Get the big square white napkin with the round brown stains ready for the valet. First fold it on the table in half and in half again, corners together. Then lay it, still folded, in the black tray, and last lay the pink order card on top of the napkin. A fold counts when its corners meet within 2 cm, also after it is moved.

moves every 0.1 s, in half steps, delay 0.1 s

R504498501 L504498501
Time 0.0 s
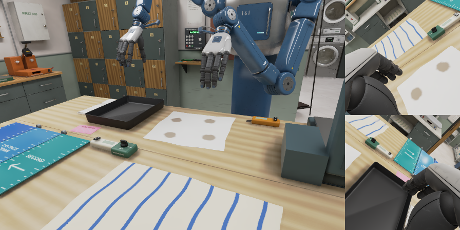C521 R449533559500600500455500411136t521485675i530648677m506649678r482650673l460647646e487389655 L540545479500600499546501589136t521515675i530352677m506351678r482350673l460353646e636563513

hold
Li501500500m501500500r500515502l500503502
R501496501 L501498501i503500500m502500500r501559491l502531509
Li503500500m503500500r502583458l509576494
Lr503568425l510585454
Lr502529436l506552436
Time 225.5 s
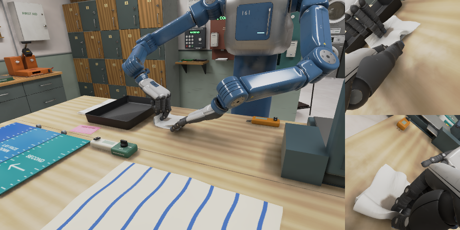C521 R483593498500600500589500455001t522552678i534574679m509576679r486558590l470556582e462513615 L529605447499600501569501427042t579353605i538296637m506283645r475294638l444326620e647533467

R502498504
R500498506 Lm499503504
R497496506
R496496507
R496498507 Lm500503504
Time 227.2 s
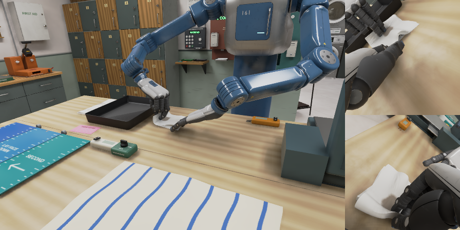C521 R481593500500600500589500455001t522552678i534574679m509576679r486558590l470556582e462512617 L529605447499600501569501427042t579353605i538296637m506282644r475294638l444326620e647533467

R496496507 Lm500503504
R497498506
hold
Lm500504504
hold
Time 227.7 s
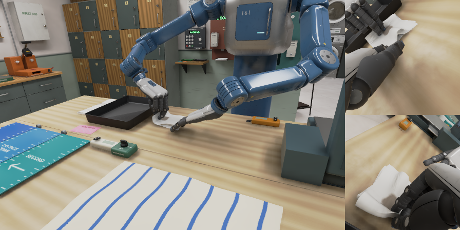C521 R480593501500600500589500455002t522552678i534574679m509576680r486558590l470556582e461512618 L529605447499600500569501427042t579353605i538296637m506282644r475294638l444326620e647533467

hold
Lm500504505
hold
hold
R502496504
R500498506
R499498507
R499498507
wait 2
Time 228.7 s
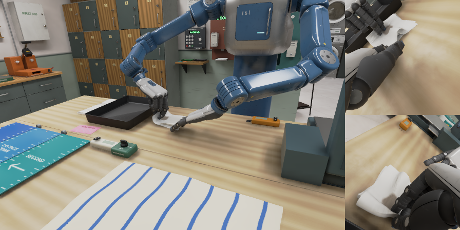C521 R480593502500600500589500455002t521552678i534574679m509577680r486558590l470556582e461511619 L529605447499600500569501427042t579353605i538296637m506282645r475294638l444326620e647533467

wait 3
R499498504
R499496507
R499496507
R499498507
Lm500505505
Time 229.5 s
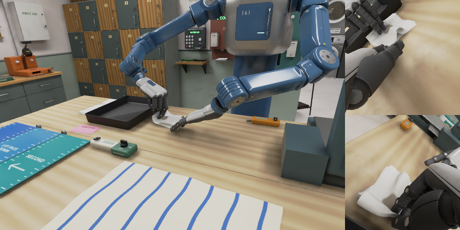C521 R479593503500600500589500455002t521552678i534574679m509577680r486558590l470556582e461511619 L529605447499600500569501427042t579353605i538296637m506282644r475294638l444326620e647533467

hold
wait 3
Rt500507498i499498499m500496498r500499501l500500501
Rt500504498i500502499m500499498r500499502
Rt500501498i500508500m500503498r500500503l500500502 Lm500504505
Rt500500498m500504498l500500502
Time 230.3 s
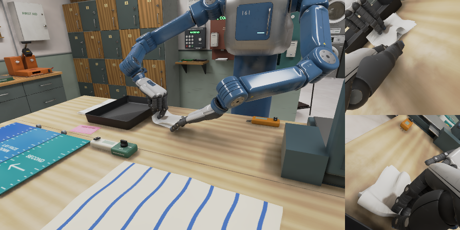C521 R479593503500600500589500455003t521552678i534575678m509578679r486557592l470556583e461511620 L529605447499600500569501427042t579353605i538296637m506283645r475294638l444326620e646533467

Rt500499499i499505500
Ri500501499 Lm499503504
hold
hold
hold
R503482500t500496500i500504500m500504500 L504488501
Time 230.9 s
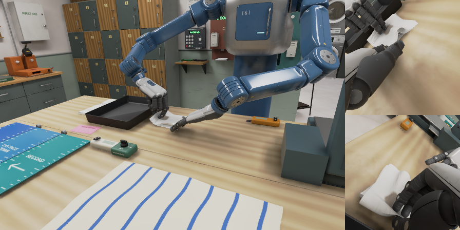C521 R479593503500600500589500455008t521552676i534581678m509581678r486558594l469556584e461511620 L529605447499600501569501427042t579353605i538296637m506283646r475294638l444326620e647533467

R503466500 L504478501m500503503
R503458500 L503470500
R507460501 L503468503m501498497
R508464500 L506468503m500497496
R508466500 L514470502500498500500
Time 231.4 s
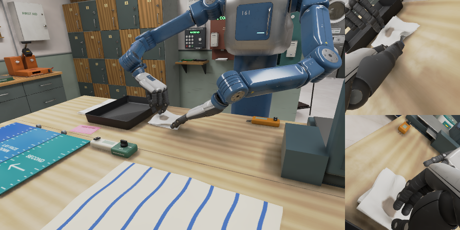C521 R479586503500600500589500455016t521548676i534585678m509585678r486558594l469556584e460508621 L529600447500600500569500427041t579353605i538296637m506285648r475294638l444326620e648532465

R510472498 L541470505500492500500e545500487
R511476497 L568468508500486500500e581508485
R517478496 L593466511500480500500
R520478496 L605466512501478499500
R518478498 L610464513501478499500
